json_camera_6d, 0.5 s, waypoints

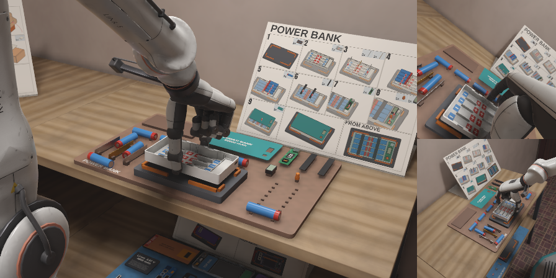R -34 30 1018, -4 90 43, 49 -36 80, 60, tips 21 10 177, 22 119 178, 9 64 90, -14 60 80, -31 60 72. Camera 527, 4 -90 -43
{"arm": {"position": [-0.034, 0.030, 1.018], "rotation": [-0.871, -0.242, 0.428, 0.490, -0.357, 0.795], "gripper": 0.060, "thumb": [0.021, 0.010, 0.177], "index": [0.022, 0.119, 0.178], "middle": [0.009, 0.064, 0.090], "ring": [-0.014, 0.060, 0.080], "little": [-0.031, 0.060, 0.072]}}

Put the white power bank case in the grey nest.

{"arm": {"position": [-0.035, 0.034, 1.020], "rotation": [-0.867, -0.227, 0.443, 0.498, -0.355, 0.792], "gripper": 0.045, "thumb": [0.023, 0.022, 0.177], "index": [0.022, 0.107, 0.178], "middle": [0.009, 0.064, 0.090], "ring": [-0.015, 0.060, 0.080], "little": [-0.031, 0.060, 0.072]}}
